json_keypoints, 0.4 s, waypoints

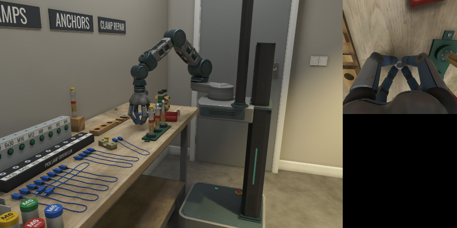R 444 296 37, 0 0 -100, -75 67 0, 20, tips 0 -20 156, 19 0 157, 0 19 157, -20 0 157. Base. Camera -161 1585 452, 30 -92 -26, -95 -32 1
{"arm": {"points": [443.5, 295.8, 156.7, 458.7, 282.7, 36.7, 428.7, 309.6, 36.8], "thumb": [0.0, -20.2, 156.2], "index": [19.5, 0.0, 157.3], "middle": [0.0, 19.1, 156.8], "ring": [-19.6, 0.0, 157.1]}, "base": [0.0, 0.0, 0.000]}

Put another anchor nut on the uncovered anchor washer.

{"arm": {"points": [414.2, 308.9, 227.7, 426.8, 305.8, 107.7, 401.9, 312.5, 107.6], "thumb": [0.0, -12.3, 152.4], "index": [4.5, 0.0, 150.0], "middle": [0.0, 5.2, 149.7], "ring": [-4.7, 0.0, 149.8]}, "base": [0.2, 0.0, 0.000]}
